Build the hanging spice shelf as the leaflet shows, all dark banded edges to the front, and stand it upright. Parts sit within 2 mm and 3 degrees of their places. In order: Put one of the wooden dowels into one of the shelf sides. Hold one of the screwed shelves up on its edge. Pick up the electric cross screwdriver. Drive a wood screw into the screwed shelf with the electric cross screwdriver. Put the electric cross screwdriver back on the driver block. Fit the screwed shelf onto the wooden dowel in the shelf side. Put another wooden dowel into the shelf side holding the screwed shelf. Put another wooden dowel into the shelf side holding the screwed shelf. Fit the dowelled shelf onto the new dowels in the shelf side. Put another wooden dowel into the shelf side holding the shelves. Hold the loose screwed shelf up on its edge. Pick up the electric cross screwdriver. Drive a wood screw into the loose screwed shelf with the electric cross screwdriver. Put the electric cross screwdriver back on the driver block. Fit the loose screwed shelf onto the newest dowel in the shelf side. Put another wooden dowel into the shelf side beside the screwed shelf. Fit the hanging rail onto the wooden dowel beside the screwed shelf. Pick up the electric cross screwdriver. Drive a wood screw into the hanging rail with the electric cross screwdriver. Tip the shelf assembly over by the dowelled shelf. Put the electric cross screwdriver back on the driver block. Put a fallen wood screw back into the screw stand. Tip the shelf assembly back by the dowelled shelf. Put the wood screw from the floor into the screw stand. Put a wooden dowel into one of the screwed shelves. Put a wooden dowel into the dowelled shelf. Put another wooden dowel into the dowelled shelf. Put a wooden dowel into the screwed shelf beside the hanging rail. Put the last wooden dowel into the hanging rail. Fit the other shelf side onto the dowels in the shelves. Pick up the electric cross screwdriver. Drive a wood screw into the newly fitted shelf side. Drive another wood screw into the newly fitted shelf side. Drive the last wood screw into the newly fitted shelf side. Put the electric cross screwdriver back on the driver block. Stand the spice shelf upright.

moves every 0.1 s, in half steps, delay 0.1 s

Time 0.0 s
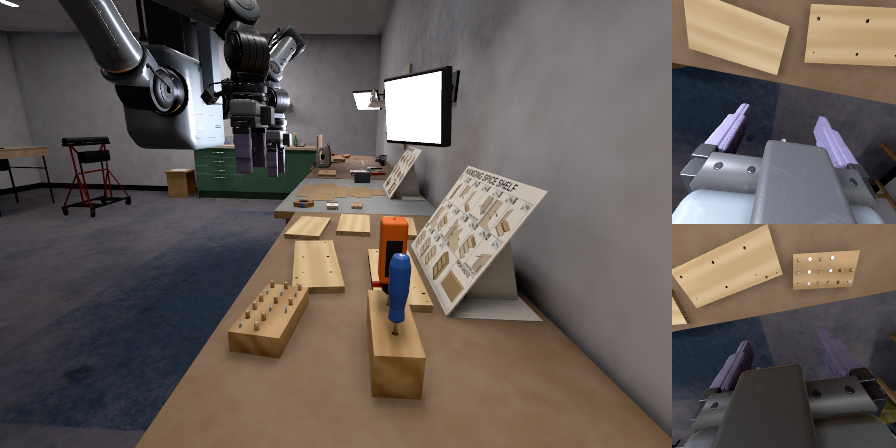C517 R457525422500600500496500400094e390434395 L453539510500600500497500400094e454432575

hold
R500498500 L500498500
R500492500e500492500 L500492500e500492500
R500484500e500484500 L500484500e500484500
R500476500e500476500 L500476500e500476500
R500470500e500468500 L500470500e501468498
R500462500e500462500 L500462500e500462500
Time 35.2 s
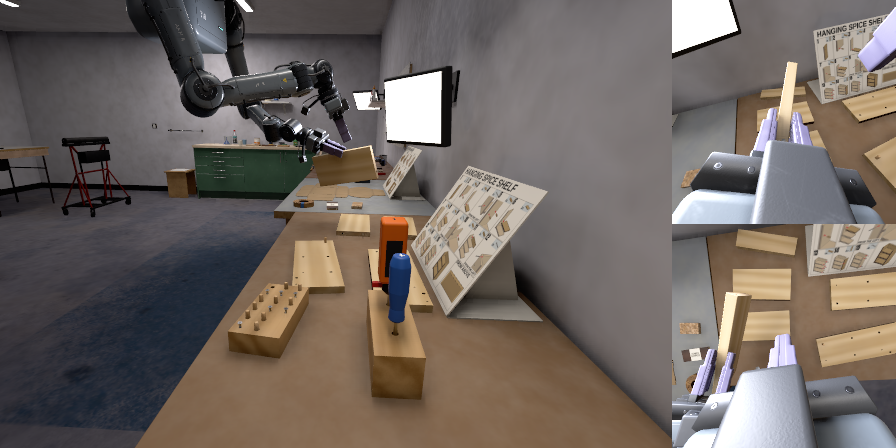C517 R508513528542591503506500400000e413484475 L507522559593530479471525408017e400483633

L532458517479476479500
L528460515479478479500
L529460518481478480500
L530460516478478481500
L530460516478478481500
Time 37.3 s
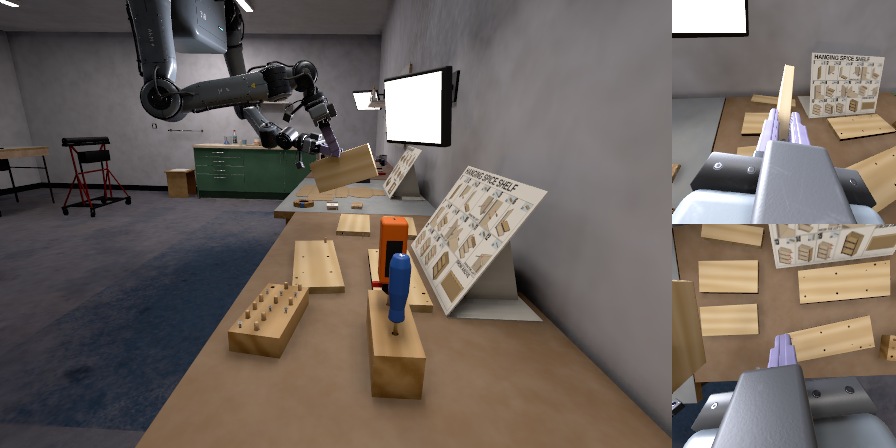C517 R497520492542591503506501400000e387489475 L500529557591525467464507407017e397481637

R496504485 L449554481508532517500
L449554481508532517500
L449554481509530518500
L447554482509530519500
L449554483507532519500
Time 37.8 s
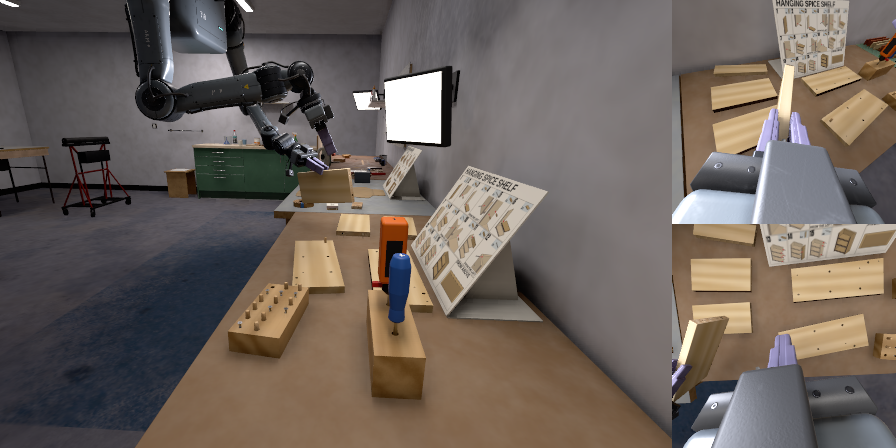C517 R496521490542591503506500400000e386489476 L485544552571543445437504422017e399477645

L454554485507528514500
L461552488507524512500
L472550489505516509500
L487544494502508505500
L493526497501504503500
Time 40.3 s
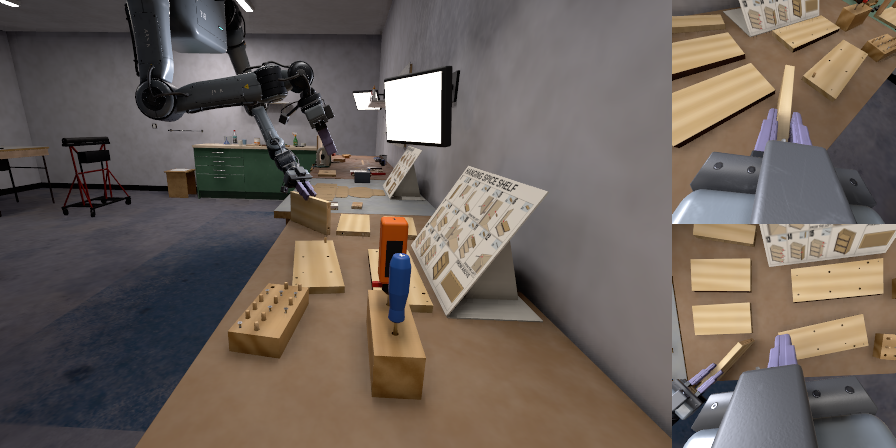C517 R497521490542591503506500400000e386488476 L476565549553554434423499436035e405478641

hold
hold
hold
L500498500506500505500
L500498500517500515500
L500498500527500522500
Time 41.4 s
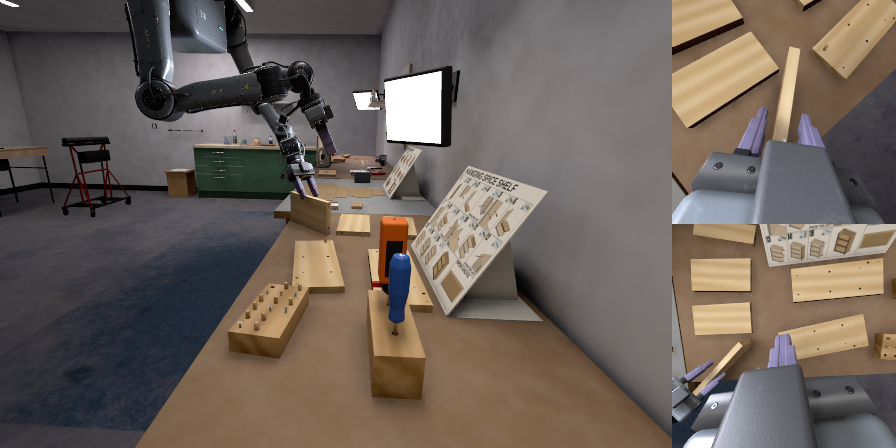C517 R497521490542591503506500400000e386488475 L475565549536583456423499436046e414476639

L498496504528500524500
L496496503530500525500
L496496503530500525500
L496494503528500524500
L498494504528500524500
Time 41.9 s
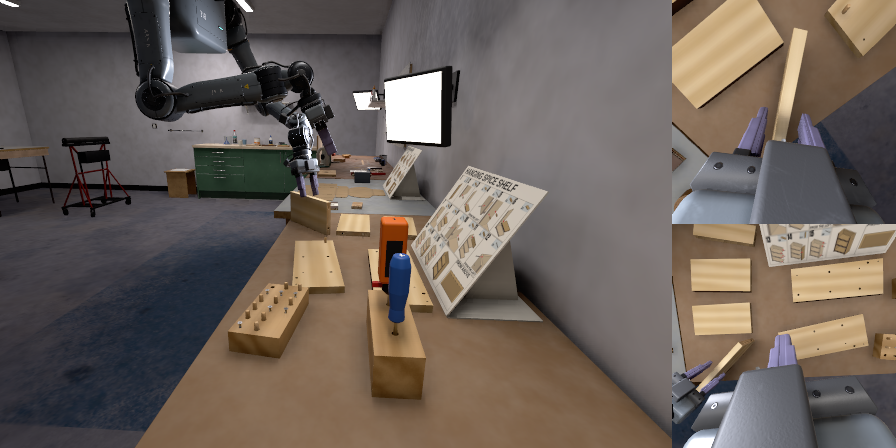C517 R497521490542591502506500400000e386488475 L475564550516597481424500435046e423478626

L496494503530500525500
L496494500524502520500e537496427
hold
L497500501503500504500
hold
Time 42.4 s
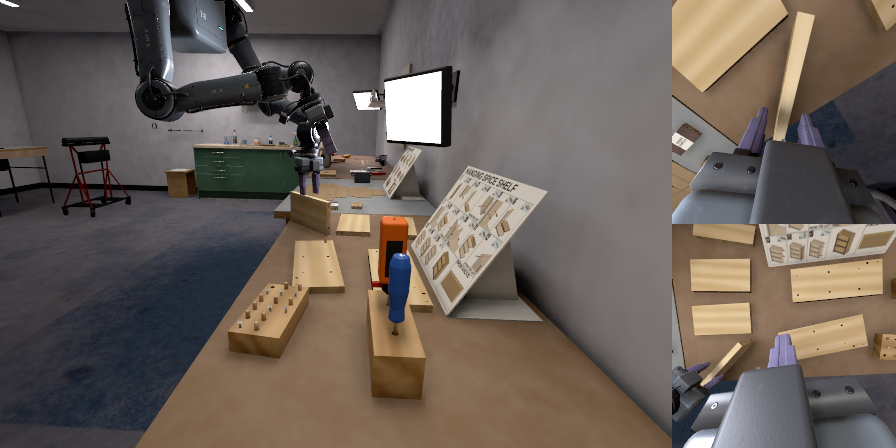C517 R497521490542590503506500400000e386488475 L474562551501600500423501436046e429478613

hold
hold
hold
hold
L501532498501500503500
L501564498
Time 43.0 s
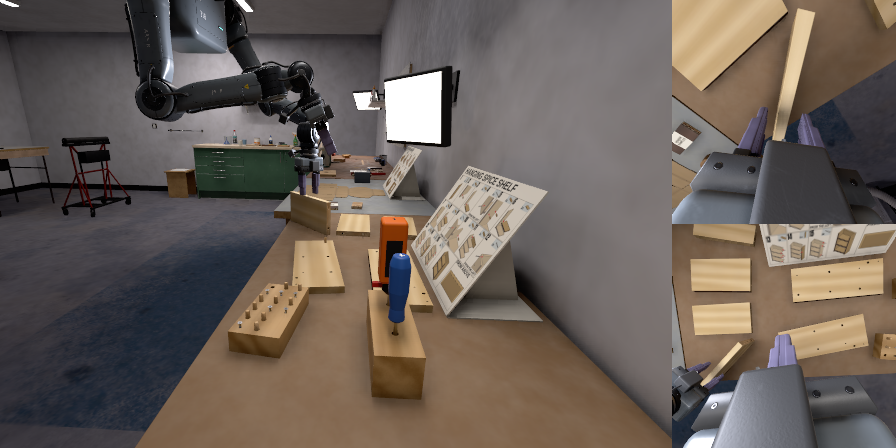C517 R497521490542591503506500400000e386488476 L474563551500600500423500436046e430478611

L500580500
L499582502
L499566502
L501542498
L500520500
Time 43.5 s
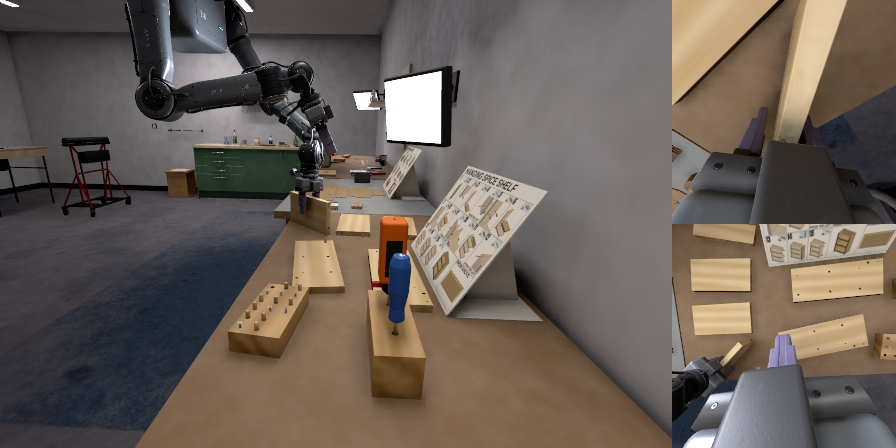C517 R497521490542591502506500400000e386488475 L474583551499600500423500436046e432477605

hold
hold
L502500501500500500460
L500500500500500500460
L501498498500500500460
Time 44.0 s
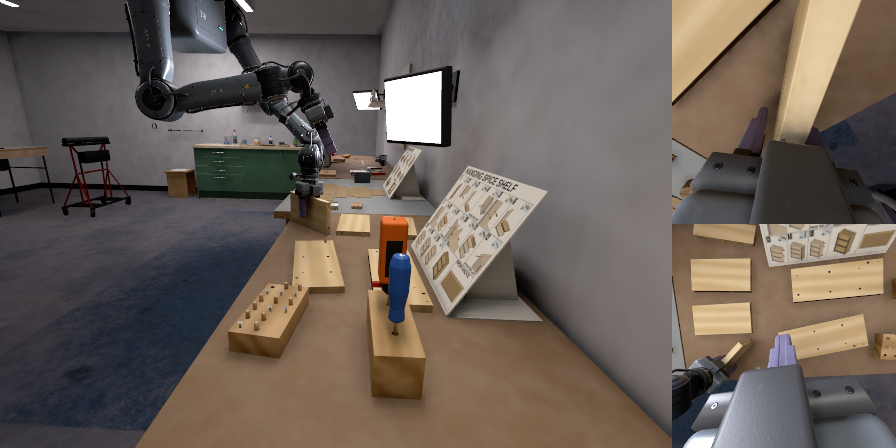C517 R497521490542591503506500400000e386488476 L474584551499600500423500436046e432477605

L500500500
hold
L500500500500500500469
hold
hold
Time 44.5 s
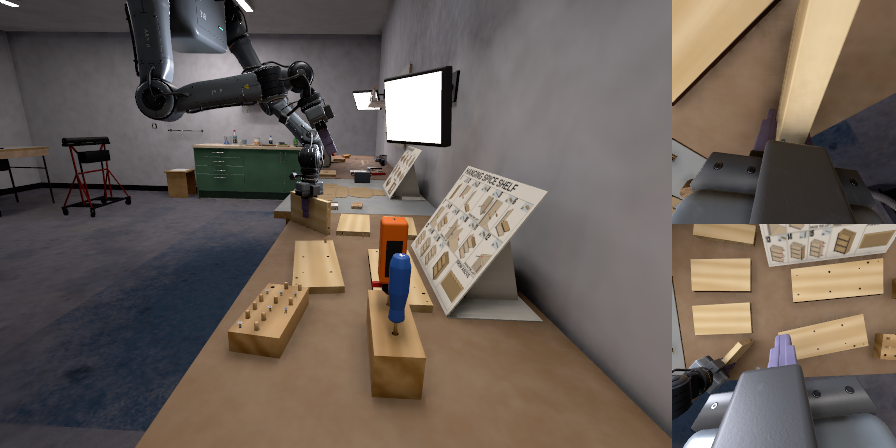C517 R497521490542591503506500400000e386488476 L474584551499600500423500436022e432477605

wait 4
L500470500
L504442502497498496500
L515430505494494489500
L523430507491490481500
L531440505490488473500
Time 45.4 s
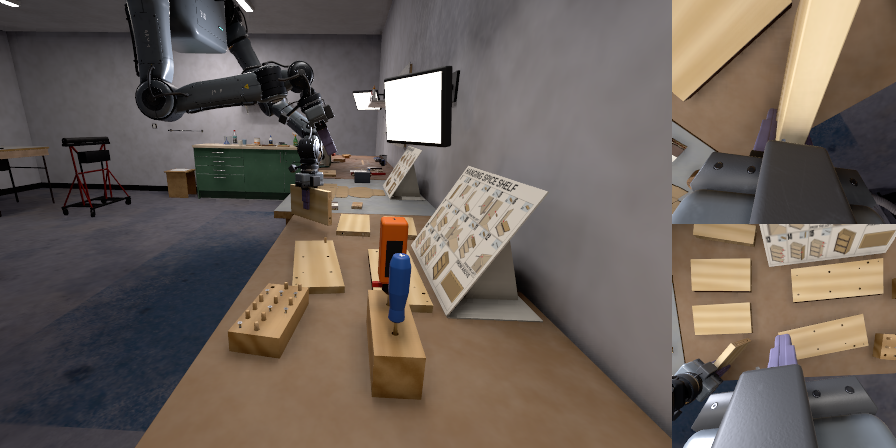C517 R497521490542591503506500400000e386488476 L476572552505600497425502434022e428478616

L532452506489486471500
L532456506488486470500
L534456507486486469500e499482564
L535454510486486469500e503478559
L535454510488486470500e503476550
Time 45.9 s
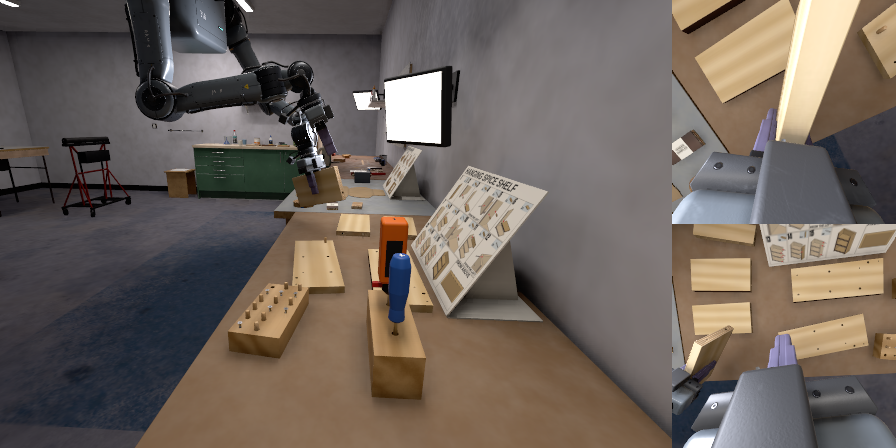C517 R496521490542591503506500400000e386489476 L485559553534593489437514423022e426475633

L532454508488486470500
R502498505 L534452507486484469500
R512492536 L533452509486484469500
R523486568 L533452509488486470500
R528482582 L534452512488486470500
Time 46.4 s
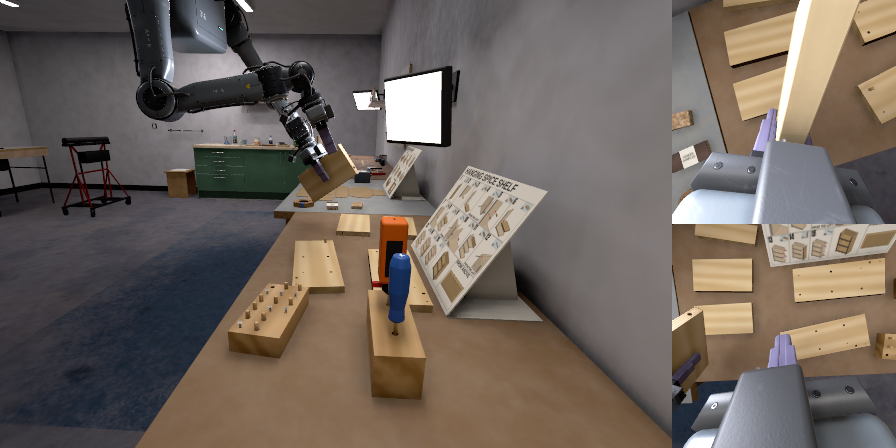C517 R498519496543590503506500400000e391488473 L494546556560578485454519413022e428469642

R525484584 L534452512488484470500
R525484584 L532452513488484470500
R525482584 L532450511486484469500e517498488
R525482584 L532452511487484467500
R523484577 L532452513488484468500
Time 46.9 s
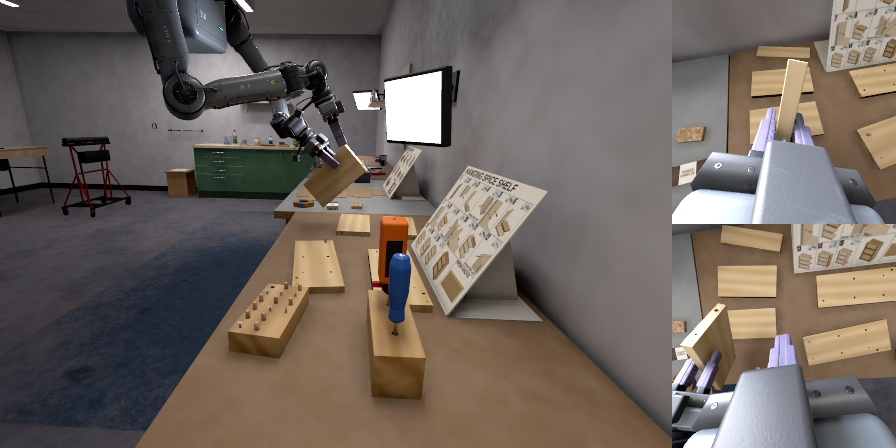C517 R505515519542590502505500400000e408485473 L503533559582556486472517406024e432467640

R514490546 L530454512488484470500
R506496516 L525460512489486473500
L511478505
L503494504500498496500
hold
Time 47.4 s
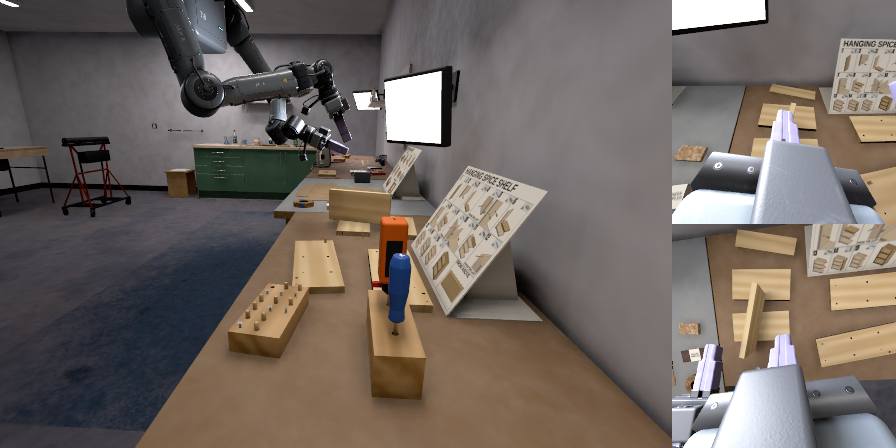C517 R508513527542591502506500400000e413484476 L509523561593537491485514402000e432470636

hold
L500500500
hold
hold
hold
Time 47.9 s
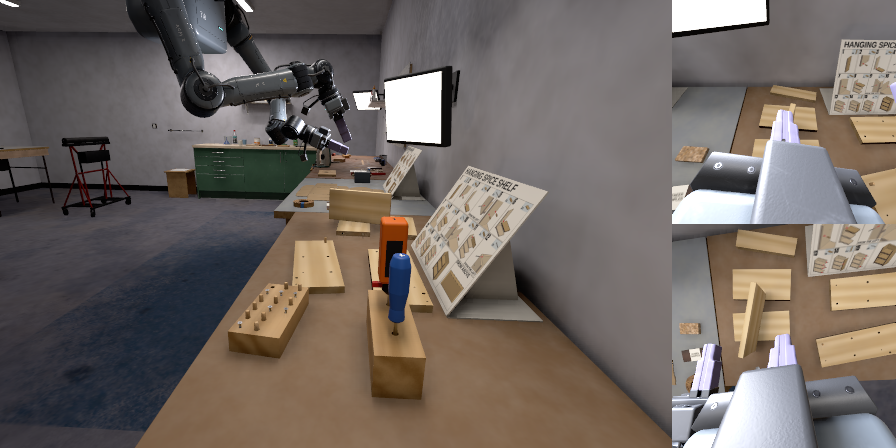C517 R508513527542591503506500400000e413484476 L509523561593536491485514402000e432470636

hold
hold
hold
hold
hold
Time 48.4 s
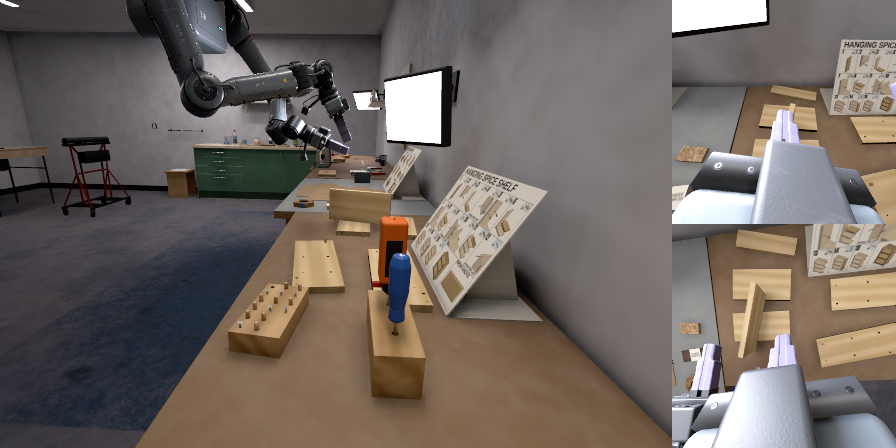C517 R508513527542591503506500400000e413484476 L509523561593536491485514402000e432470636

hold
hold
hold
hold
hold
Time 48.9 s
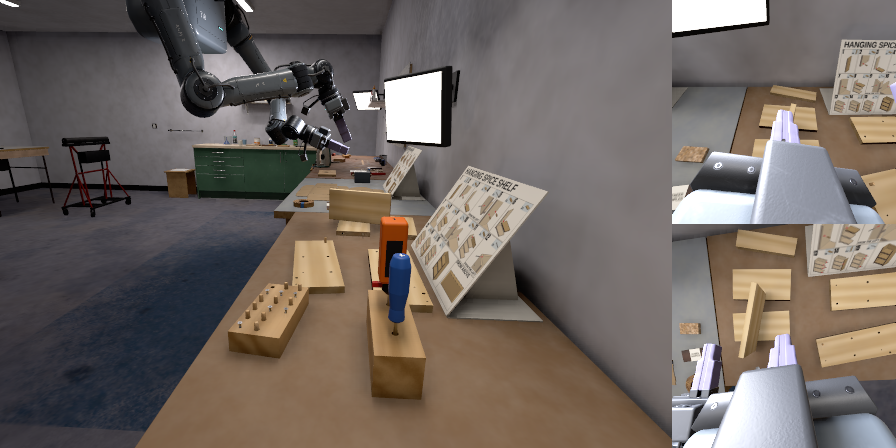C517 R508513527542591503506500400000e413484476 L509523561593536491485514402000e432470636

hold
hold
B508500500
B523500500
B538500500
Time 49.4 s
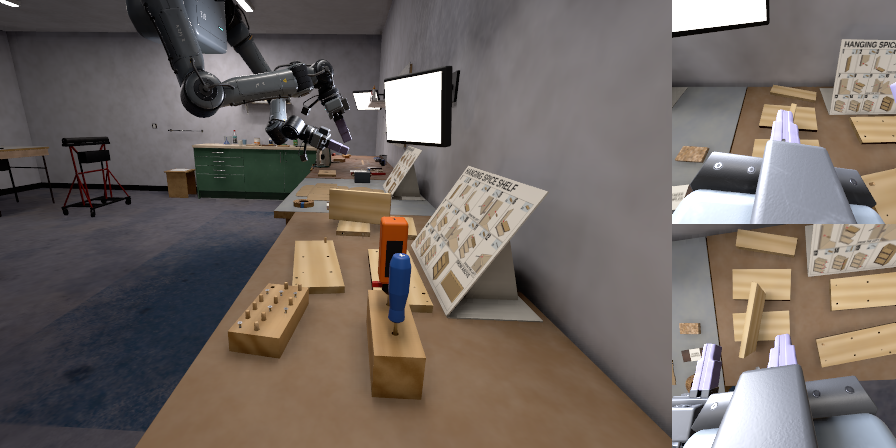C517 R510514527542591503506500400000e417484475 L510524561593537491485514402000e436470636

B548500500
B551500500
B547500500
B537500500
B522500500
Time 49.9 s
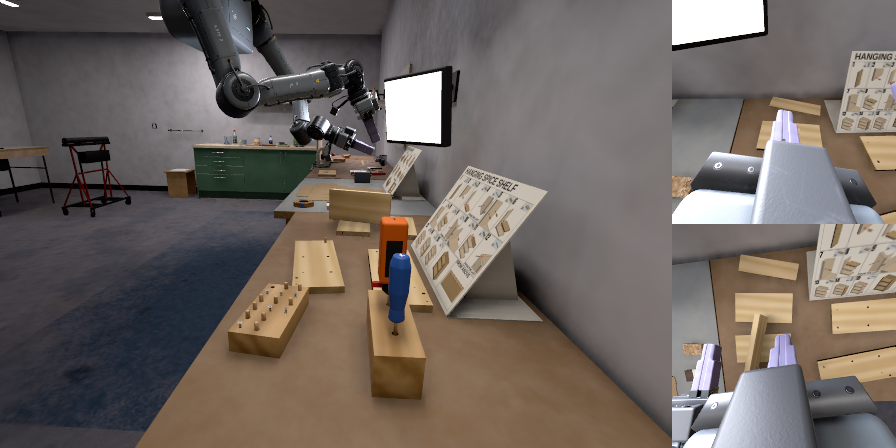C517 R536513526543590503506500400000e442484475 L537523560593536491486514402000e461470635

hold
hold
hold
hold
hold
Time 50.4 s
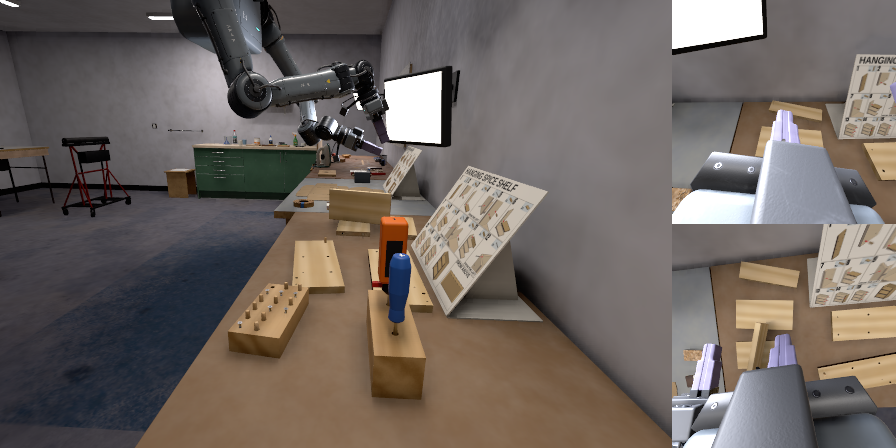C517 R539513526542591503506500400000e443484474 L540524560593537491485514402000e463470635

hold
L494514499502500514540
L488530497503502530540
L486534498504502535540
L484532497504502535540
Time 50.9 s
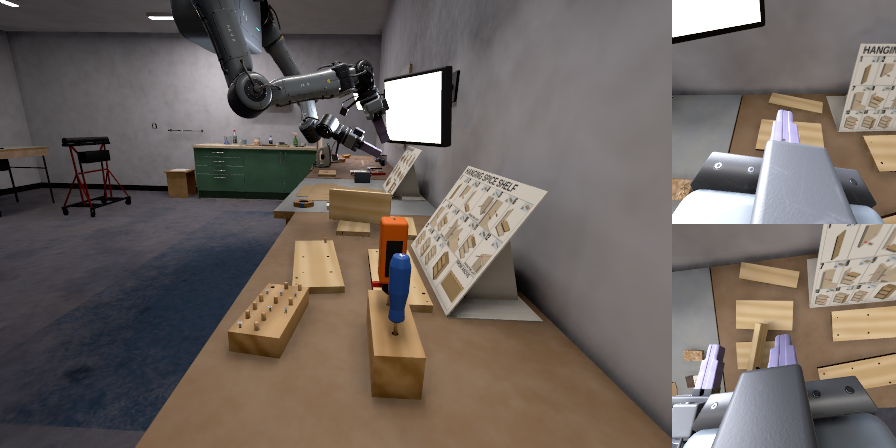C517 R539513526542591503506500400000e443484474 L538528560587549492483513402000e463468638

L482532496505502536540
L482530496505502536539
L482530496503504537500e474514503
L481532498503504537500
L482530500505502536500
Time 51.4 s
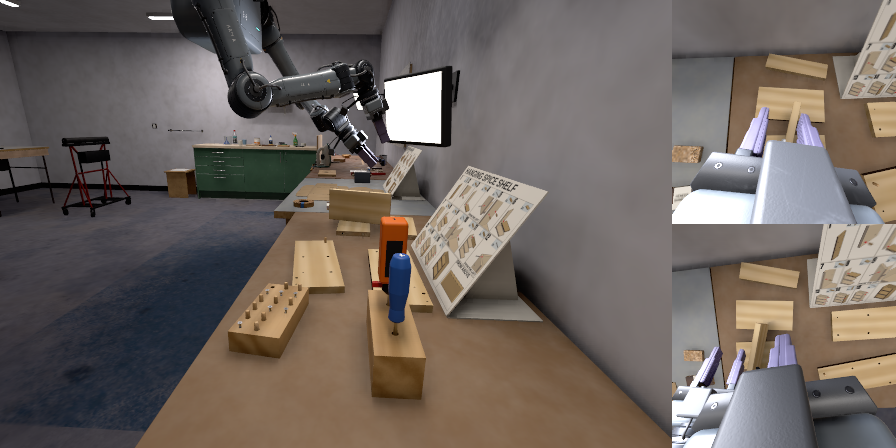C517 R539513526542591503506500400000e444484474 L534536559565575493477511403045e457471639

L479532497505502536500
L479532497505502536500
L480530500505502537500
L480528500503502537500
L478528499504502535500
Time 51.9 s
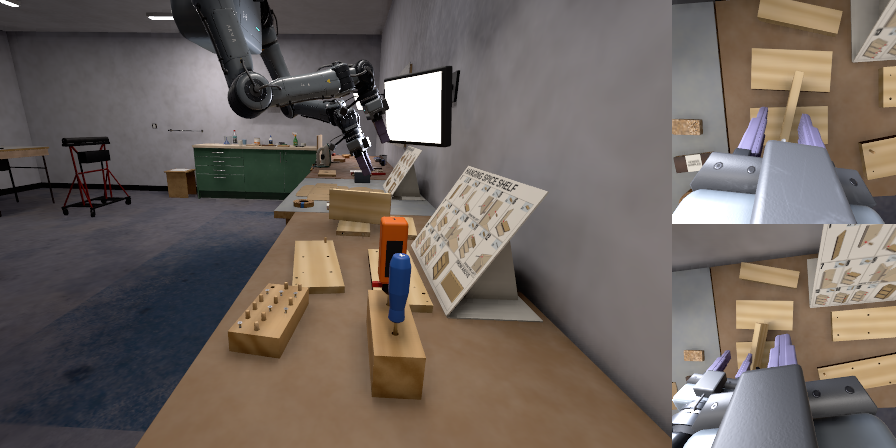C517 R539513526542591503506500400000e444484474 L529545559536593496473506404045e447482622

L478528499505502536500
L481530498505502536500
L482536496504502533500
L484538497504502529500
L490526498503502517500
